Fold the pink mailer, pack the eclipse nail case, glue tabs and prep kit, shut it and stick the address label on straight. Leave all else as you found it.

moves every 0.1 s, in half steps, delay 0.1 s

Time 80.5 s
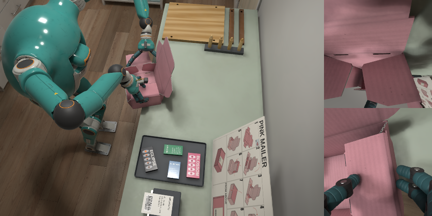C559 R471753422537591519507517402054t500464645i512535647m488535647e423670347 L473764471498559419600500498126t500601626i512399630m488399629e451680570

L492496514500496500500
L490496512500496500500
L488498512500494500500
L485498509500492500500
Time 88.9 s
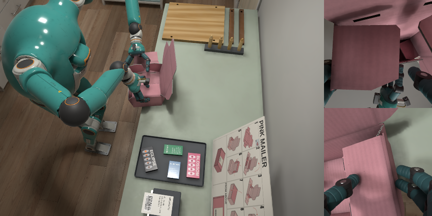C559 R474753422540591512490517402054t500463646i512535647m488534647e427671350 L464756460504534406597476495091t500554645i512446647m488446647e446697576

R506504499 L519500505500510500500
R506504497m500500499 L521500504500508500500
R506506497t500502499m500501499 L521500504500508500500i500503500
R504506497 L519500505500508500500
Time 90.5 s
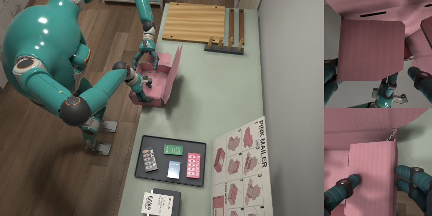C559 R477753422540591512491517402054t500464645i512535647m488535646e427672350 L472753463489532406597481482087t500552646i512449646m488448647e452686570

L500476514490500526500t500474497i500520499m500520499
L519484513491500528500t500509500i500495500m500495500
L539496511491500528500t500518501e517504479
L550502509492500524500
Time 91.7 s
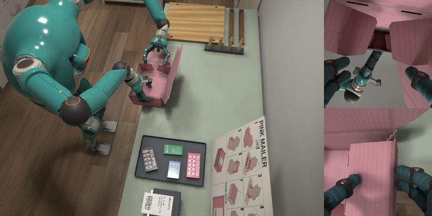C559 R477753422540591512491517402054t500464646i512535647m488535646e427672350 L486750469481518403598510483083t500551646i512450647m488451647e457689564

R497504496498502502500 L501502494
R495504495 L500502488
R495504495498502500500t500501500 L500504488
R495504493498502500500 L500506490
R495504493 L501506496
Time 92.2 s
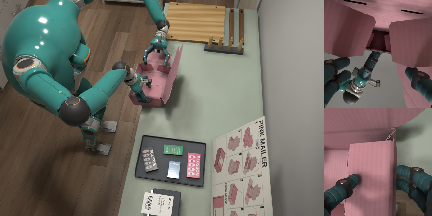C559 R476753421540591511489517402055t500463646i512535647m488535646e427671350 L486751467481518403598510483083t500551646i512450647m488451647e457690562

R495504495498502502500 L500506500
R495506497 L500506500
hold
Rt500503499 Li500501500
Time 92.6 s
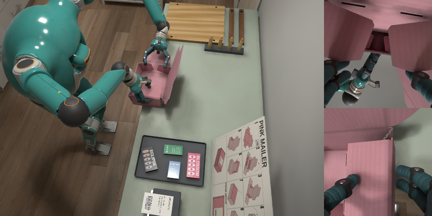C559 R476753420540591511488517402056t500462646i512535647m488535646e426671350 L486752466481518403598510483083t500551646i512450646m488451647e458691562

Rt500504499
Lt500495500i500505500m500504500
R497504496 Lt500488500i500512500m500512500
Rt500504500 L500506502i500513500
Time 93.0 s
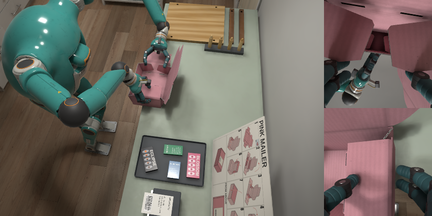C559 R476753420539591511488517402055t500463645i512535647m488535646e426671349 L486752466481518403598510483079t500549646i512452646m488453647e458691562

Rt500504500 Li500512500m500512500
L498506502500500502500t500494500i500512500m500512500
L498506500t500489500i500512500m500512500
Rt500503500 Lt500489500i500512500m500511500
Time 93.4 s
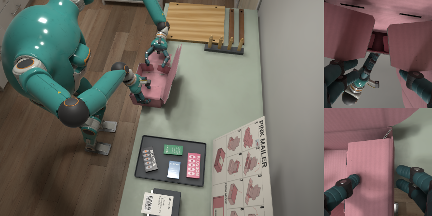C559 R475753420539591511488517402053t500465645i512535647m488535646e426671349 L486752466481517403598510483056t500540646i512465647m488468647e458691562

L498504500501500504500t500488500i500506500m500506500
L498504500t500494500i500505500m500504500
Rt500501500 L498504500t500494500i500504500
L496506501500500502500t500494498i500504499m500505499
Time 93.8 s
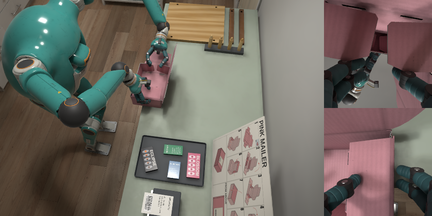C559 R475753420539591510488516402052t500466645i512535647m488535646e426671349 L486752466481517403598511483037t500529646i512474647m488476647e458691562

Rt500499500 L496506501501500504500t500483495i500512497m500512497
Lt500477491i500517495m500517494
L500506500t500485495i500512497m500510497
Rt500499500 L500504500500498502500t500511504i500493503m500491503
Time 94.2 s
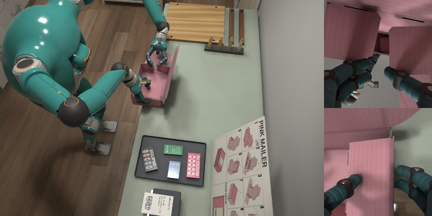C559 R475753420539591510488516402053t500465645i512535647m488535646e426671349 L486753466481517403598513483005t500510640i512486643m488489643e458692562

L500502500501498504500i500486504
Rt500499500 L500502500t500514505i500485504m500489503
Lt500508502i500489502
R502500500t500499500 L502500500t500507502m500498500
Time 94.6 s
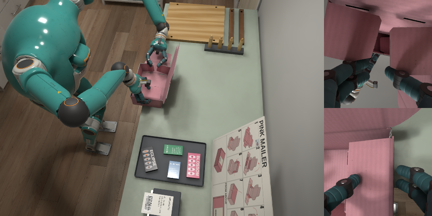C559 R475753420539591510488516402054t500465645i512535647m488535646e426671349 L486753466481517403598515484026t500520645i512476647m488479647e458692562

L500502500
Lt500506501i500498500
Rt500499501
R500502500 Li500501500
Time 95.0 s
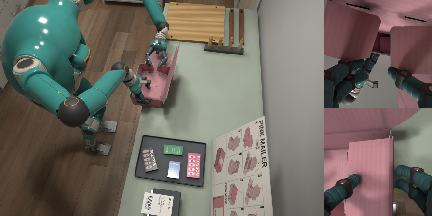C559 R475753420539591510488516402054t500464645i512535647m488535646e426671349 L485752466481517403598515484032t500524646i512472648m488477647e458691562

hold
L504508501i500502500
R502502502 L509512503i500503499
R503504504500500498500 L509514503500500502500i500503499
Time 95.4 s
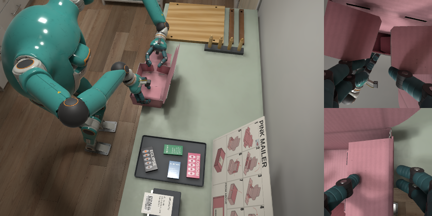C559 R475753420539591510488516402055t500463646i512535647m488535646e426671349 L486752466481517403598514484031t500524645i512474647m488477647e458692562

L504516501i500504499
R502502500t500500499 L502516502503498504500
Li500503499
Lt500506502
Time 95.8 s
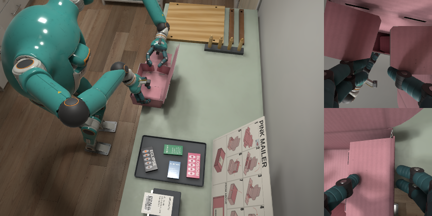C559 R475753420540591511488517402055t500463646i512535647m488535646e427672349 L486753466481517403598515484029t500522645i512476647m488477647e458692562

Li500502500
Rt500501500 Lt500507502
Lt500508502
L504514501
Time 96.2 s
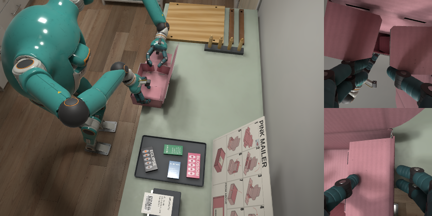C559 R475753420540591510488517402055t500463645i512535647m488535646e427672349 L486753466481517403598515484028t500522645i512478646m488477647e458692562

Lt500509501
hold
R506502499t500502500 Li500499500
Lt500509502
Lt500509502
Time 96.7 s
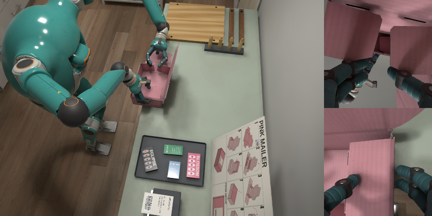C559 R476753420540591511488517402054t500464645i512535647m488535646e427672350 L486753466481517403598515484028t500523645i512478647m488477647e458692562

Lt500510502
hold
Rt500501501 L504516501t500499501i500505500m500505500
L502518502504500509500t500496501
L500520502504500513500t500496500m500505500
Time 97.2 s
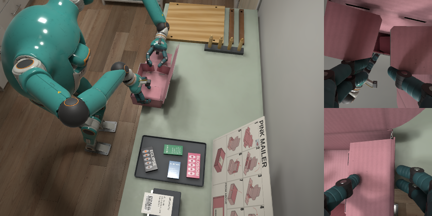C559 R476753420540591511488517402054t500464646i512535647m488535646e427672350 L486753466482517403597516484025t500521645i512479647m488479647e458692562

Rt500501500 L498518502504500513500t500497501i500505500m500505500
L496516503504500511500t500495498i500506498m500506498
L496516503502500510500t500486494i500512496m500514495
L494514503501500506500t500483492i500514495m500516494
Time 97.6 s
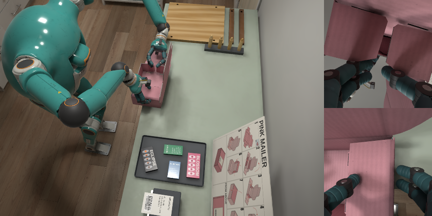C559 R476753420540591511488517402054t500464646i512535647m488535646e427672350 L486754467480517404596524484008t500512644i512487645m488486646e458693561

Rt500501499 L494510503503500504500t500491497i500507498m500509497
L496510503502500502500t500512506i500493504m500492504
Lt500514506i500490504
Lt500513505i500489504m500492503
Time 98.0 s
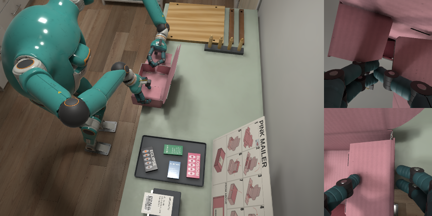C559 R476753420540591511488517402054t500464645i512535647m488535646e427672349 L485754467480517404595527485000t500507643i512492644m488491645e458692561

Lt500509502i500489503
Rt500499500 L498508500500500500500t500505501i500492502
Lt500501500
R500500500 L500500500t500499500i500496501
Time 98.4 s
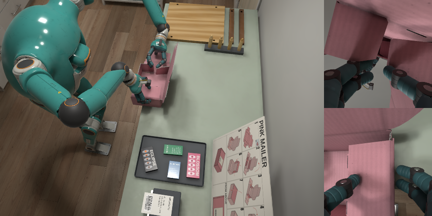C559 R476753420540591511488517402054t500464645i512535647m488535646e426672349 L485755467480517404595527485016t500518646i512483647m488486647e458693561

Li500498501
Rt500501500 Li500499500
Li500502500
Rt500501501 Li500503499
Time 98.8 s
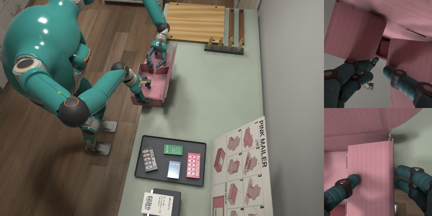C559 R476753420540591511488517402055t500464645i512535647m488535646e426672349 L485755467479517404595527485016t500516646i512480648m488486647e458692561

Li500503499
L498504500i500503499
R498504500 L496506501i500503499
L496506501i500503499
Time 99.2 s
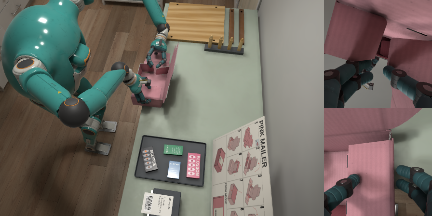C559 R476753420540591511488517402054t500464646i512535647m488535646e426672349 L485755467479517404595527485014t500516646i512484647m488486647e458693561

hold
L498506500
hold
R500502498t500500499
R494516499494500499500
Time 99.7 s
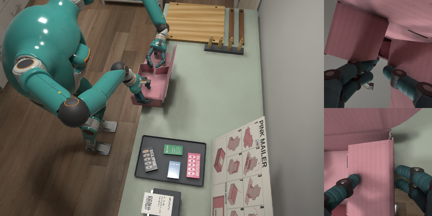C559 R476753420540591511488517402055t500464646i512535647m488535646e426672349 L485755467479517404595527485014t500516646i512486646m488486647e458693561

R488534500483502495500
R488532500485502495500
R494516501493502497500t500502500
hold
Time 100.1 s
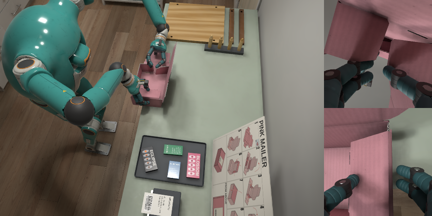C559 R474758420544590503487510401055t500463645i512535647m488535646e430674352 L484755467479517404595528485014t500516646i512485646m488486647e458693561

hold
hold
R494512499496500499500t500500501i500492500m500493500
R487520498493502495500i500488500m500488500
R486524498493502493500i500488500m500488500 Li500500501
